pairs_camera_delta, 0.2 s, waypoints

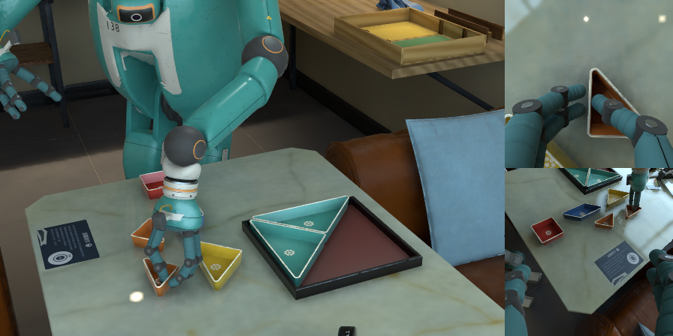R -445 -137 1444, 69 72 3, -25 27 -93, 126, tips 0 -75 146, 12 74 147, -12 74 147. L -145 192 1242, -12 98 16, -92 -18 36, 6, tips 0 12 145, 12 -11 146, -12 -11 146. Base. Camera 1441, -3 -90 -44

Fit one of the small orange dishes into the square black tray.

R: position x=+0 y=+0 z=+0 | L: position x=+0 y=+0 z=+0 grip=-6 thumb thumb_x=+0 thumb_y=-4 thumb_z=+0 index index_x=+0 index_y=+4 index_z=+0 middle middle_x=+0 middle_y=+4 middle_z=+0 | base forward=+0 left=+0 turn_left=+0.0
